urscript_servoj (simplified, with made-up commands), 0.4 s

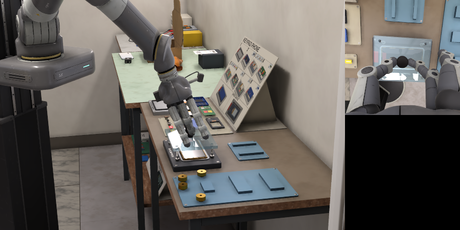R joints 39 56 60 130 90 -39 -25, 517 153 900, 27 21 -94, 64 -77 1, 24, tips 0 -25 175, 30 98 175, 0 22 177, -30 96 176. Torso joints 836. Camera 1349 -1352 1523, -48 81 -32, 86 50 -2
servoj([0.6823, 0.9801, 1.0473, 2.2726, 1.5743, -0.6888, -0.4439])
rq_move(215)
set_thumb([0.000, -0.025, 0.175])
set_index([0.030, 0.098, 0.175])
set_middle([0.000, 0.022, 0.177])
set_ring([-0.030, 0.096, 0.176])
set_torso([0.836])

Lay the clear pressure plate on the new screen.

servoj([0.6677, 1.0095, 1.0192, 2.2719, 1.4968, -0.6923, -0.3877])
rq_move(239)
set_thumb([0.000, -0.003, 0.166])
set_middle([0.000, -0.012, 0.161])
set_ring([-0.030, 0.095, 0.176])
